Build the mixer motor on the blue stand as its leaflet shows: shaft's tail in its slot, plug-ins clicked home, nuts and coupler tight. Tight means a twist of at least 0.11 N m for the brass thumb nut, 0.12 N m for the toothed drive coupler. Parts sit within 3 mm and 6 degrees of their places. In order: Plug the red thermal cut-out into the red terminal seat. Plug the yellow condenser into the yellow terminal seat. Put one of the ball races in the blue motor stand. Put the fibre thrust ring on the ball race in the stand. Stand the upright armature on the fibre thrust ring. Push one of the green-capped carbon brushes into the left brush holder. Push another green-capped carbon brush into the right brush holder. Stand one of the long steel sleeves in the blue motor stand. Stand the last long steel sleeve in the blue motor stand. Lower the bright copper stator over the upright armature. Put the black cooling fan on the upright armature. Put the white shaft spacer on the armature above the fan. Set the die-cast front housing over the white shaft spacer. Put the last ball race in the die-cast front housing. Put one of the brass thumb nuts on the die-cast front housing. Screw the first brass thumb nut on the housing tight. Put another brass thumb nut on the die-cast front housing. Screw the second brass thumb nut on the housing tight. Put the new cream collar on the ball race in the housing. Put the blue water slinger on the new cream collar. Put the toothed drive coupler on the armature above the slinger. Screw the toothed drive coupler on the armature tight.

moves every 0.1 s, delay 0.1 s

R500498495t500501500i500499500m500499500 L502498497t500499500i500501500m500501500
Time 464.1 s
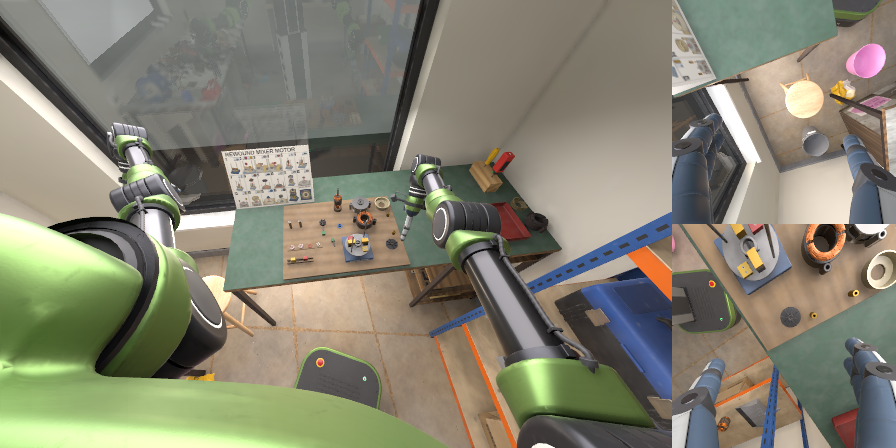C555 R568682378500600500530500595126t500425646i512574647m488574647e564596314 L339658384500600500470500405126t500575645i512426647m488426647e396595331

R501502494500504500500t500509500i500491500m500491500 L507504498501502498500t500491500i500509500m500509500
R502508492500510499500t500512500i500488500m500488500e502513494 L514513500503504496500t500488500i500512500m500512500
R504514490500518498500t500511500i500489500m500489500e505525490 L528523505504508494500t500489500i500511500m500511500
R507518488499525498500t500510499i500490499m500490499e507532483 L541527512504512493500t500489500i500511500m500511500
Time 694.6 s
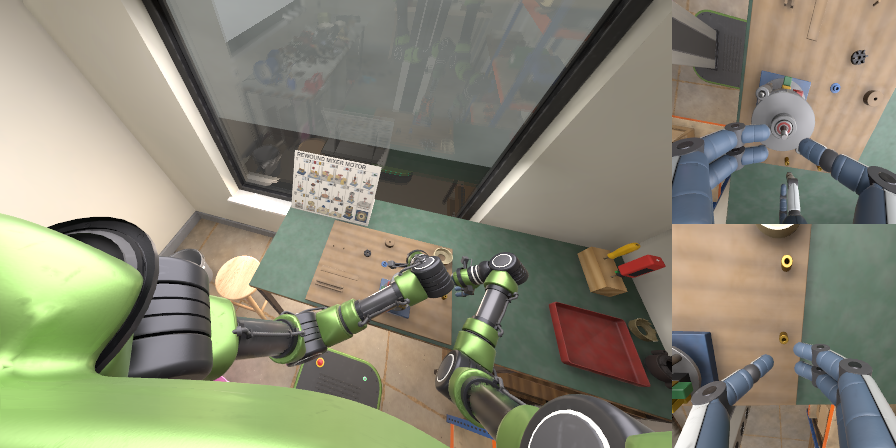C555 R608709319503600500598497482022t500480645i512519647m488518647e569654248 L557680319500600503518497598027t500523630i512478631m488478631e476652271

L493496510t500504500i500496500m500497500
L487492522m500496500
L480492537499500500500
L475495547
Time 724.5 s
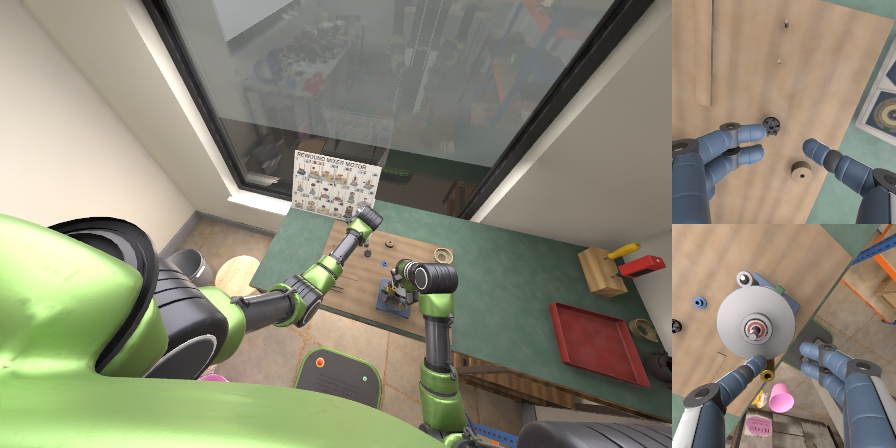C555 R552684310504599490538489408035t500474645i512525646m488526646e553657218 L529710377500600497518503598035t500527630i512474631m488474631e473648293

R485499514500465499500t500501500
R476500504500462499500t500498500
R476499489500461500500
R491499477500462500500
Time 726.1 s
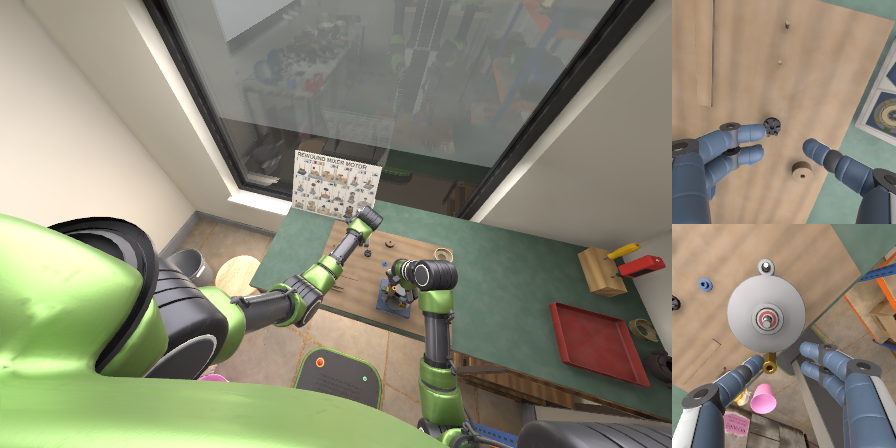C555 R550684310505599490548489413039t500470646i512525646m488526646e553657220 L529710377500600497518503598035t500527630i512474631m488474631e473648293

R513499503501495500500
R510499505501485500500t500505499
Rt500500499
Rt500498500
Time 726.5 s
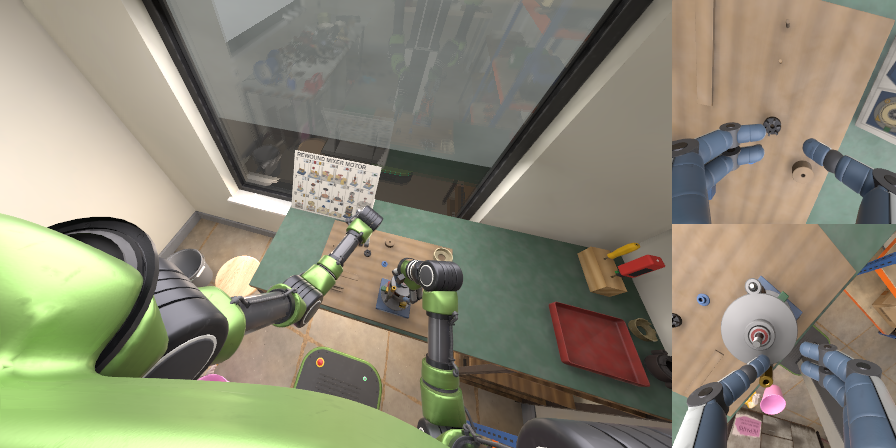C555 R554684311505599491547490412032t500477645i512525646m488526646e552657220 L529710377500600497518503598035t500527630i512474631m488474631e473648293

hold
hold
hold
R489499505500487500500t500504500i500496500m500496500
R480499510500474500500
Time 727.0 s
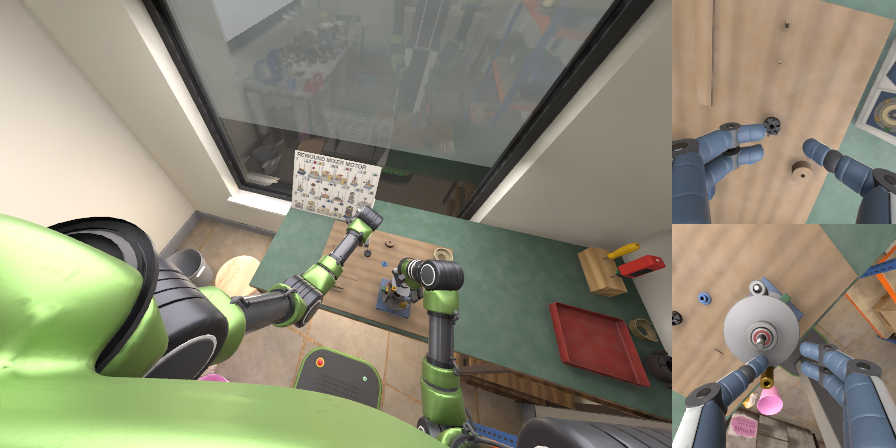C555 R554684311505599491549490413034t500474645i512525646m488526646e553657220 L529710377500600497518503598035t500527630i512474631m488474631e473648293

R475501508500460500500t500504500i500496500m500496500
R478503501499453500500t500504500i500496500m500496500
R485503496500453500500i500496500m500496500
R492501496500458500500t500503499i500498500m500498500
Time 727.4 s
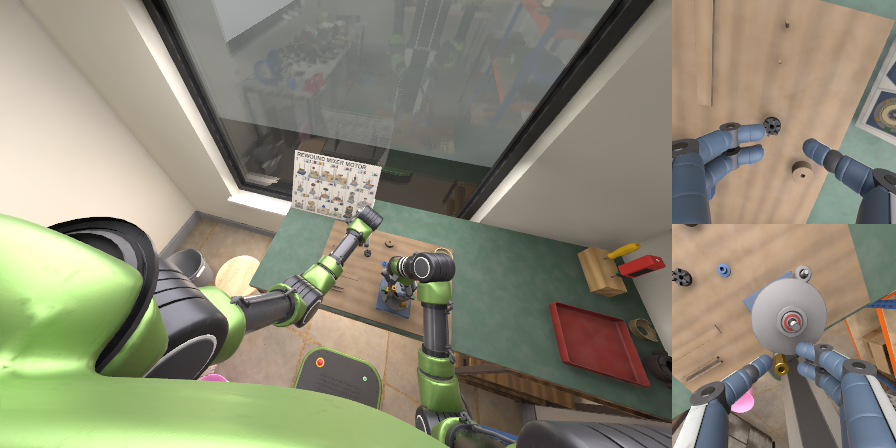C555 R547685314509599494578489439025t500479645i512521646m488521646e553657226 L529710377500600497518503598035t500527630i512474631m488474631e473648293

R497500497500466501500t500510497i500493498m500493498
R499499498500473501500t500502500i500499500m500499500
R500500498499483501500t500505499i500495499m500496499
Rt500495502i500502501m500502501
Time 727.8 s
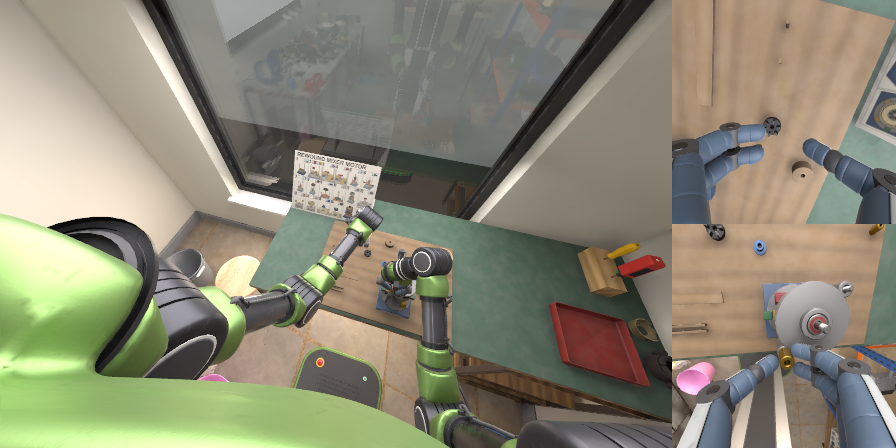C555 R546685313511599498597489479013t500486644i512516645m488516645e553657229 L529710377500600497518503598035t500527630i512474631m488474631e473648293

hold
R499499499m500502501
R499499499
hold
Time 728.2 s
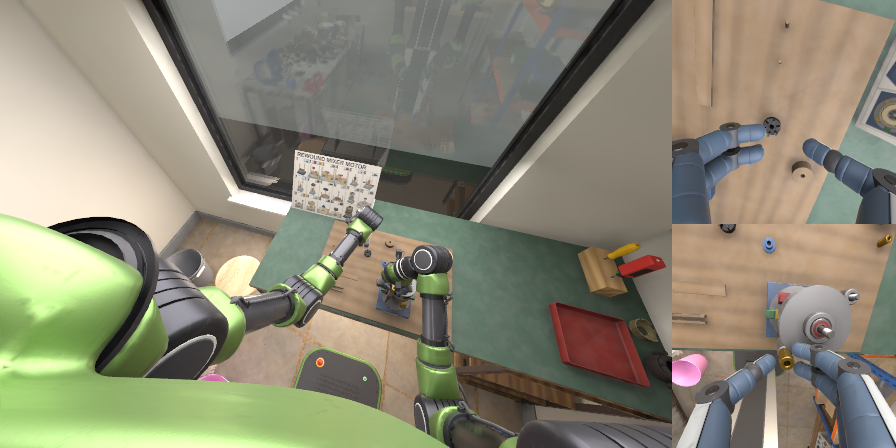C555 R546685313510599498598490486019t500482645i512517646m488518646e553657230 L529710377500600497518503598035t500527630i512474631m488474631e473648293

Rt500505500i500496500m500496500
hold
Rt500505500i500496500m500496500
Rt500505500i500496500m500496500
Rt500505500i500496500m500496500
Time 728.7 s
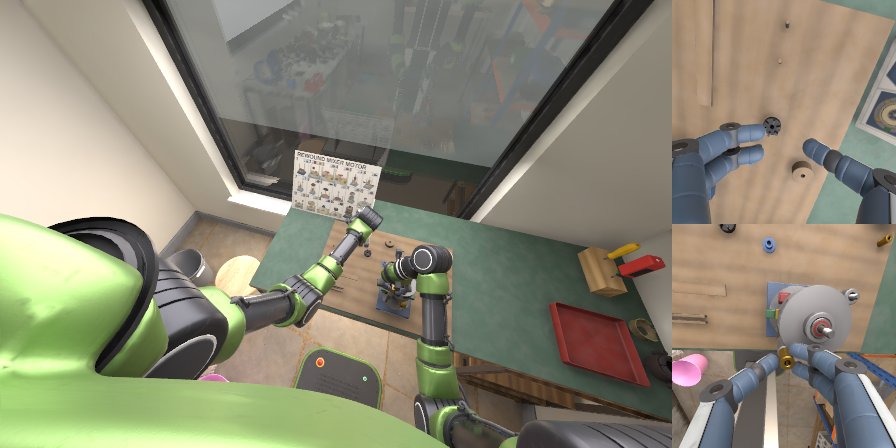C555 R546685313510599498598490486011t500486646i512514646m488514646e553657230 L529710377500600497518503598035t500527630i512474631m488474631e473648293

Rt500501500i500495500m500496500
Rt500502499i500499500m500499500
Rt500508497i500495498m500496498
Rt500514494i500491496m500492496
Rt500517492i500488495m500489495
hold
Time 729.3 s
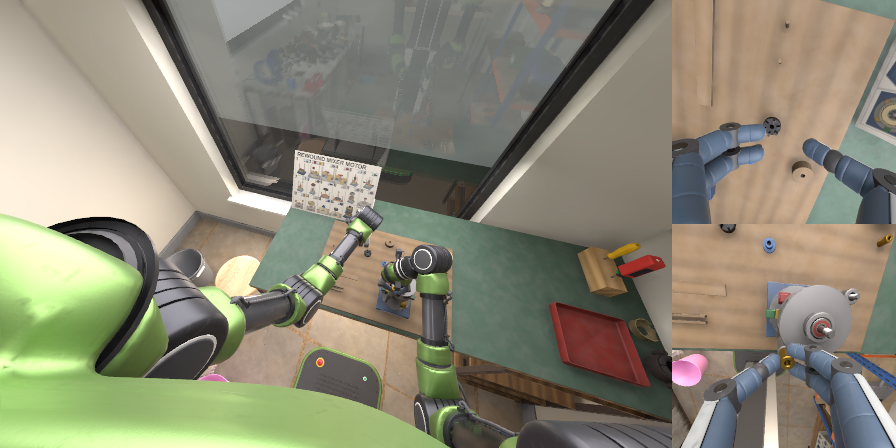C555 R546685313510599498598490486005t500489646i512512647m488511646e553657230 L529710377500600497518503598035t500527630i512474631m488474631e473648293

Ri500487495
R501499499501505499500
R501499500501515499500i500487494m500492497
R501499500500526500500
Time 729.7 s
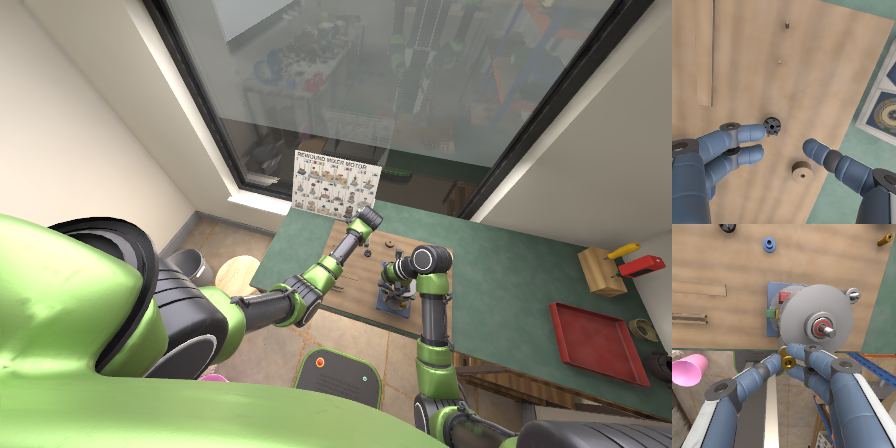C555 R546685313510599498598489485003t500490645i512511646m488509645e553657230 L529710377500600497518503598035t500527630i512474631m488474631e473648293

R501499500500535500500i500488495m500491497
R501499500500541500500
R501499500501545500500
R501499500501547500500
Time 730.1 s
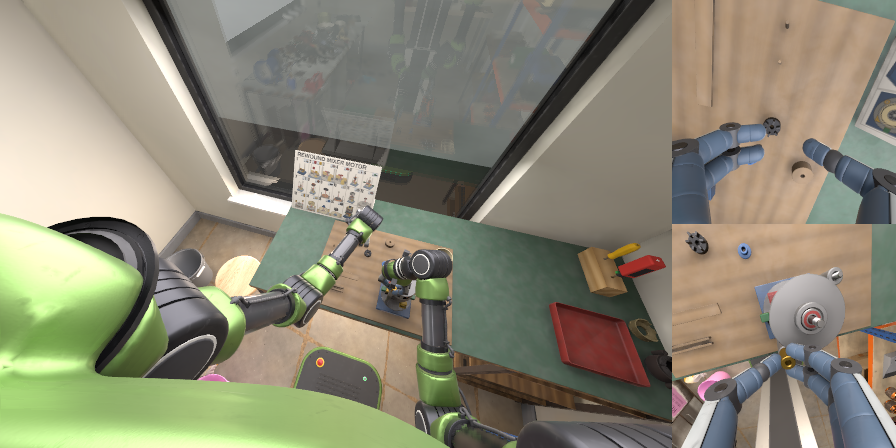C555 R546685313509599494586489451003t500490645i512511646m488508645e553657227 L529710377500600497518503598035t500527630i512474631m488474631e473648293

R501499500501546500500
R501499499501543500500
R501499499501538500500
R500499498501528500500
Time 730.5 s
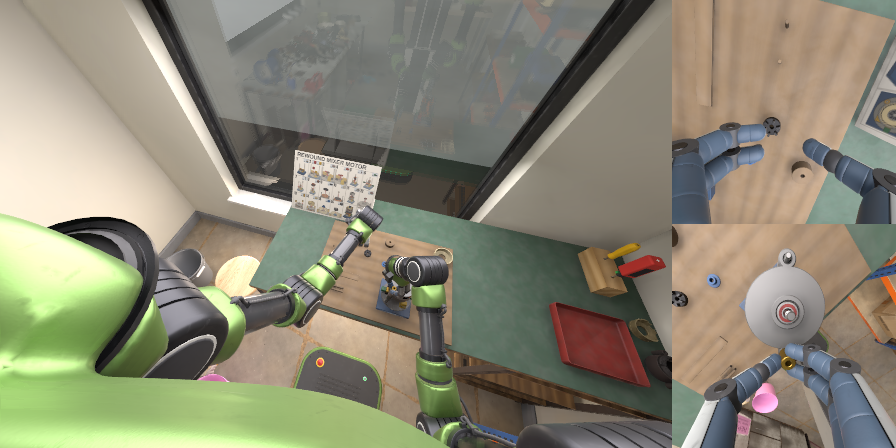C555 R546685314505599491549489414002t500490645i512509646m488510646e553657222 L529710377500600497518503598035t500527630i512474631m488474631e473648292

R499499498501516499500i500493497m500488495
R499499498500507499500
hold
hold
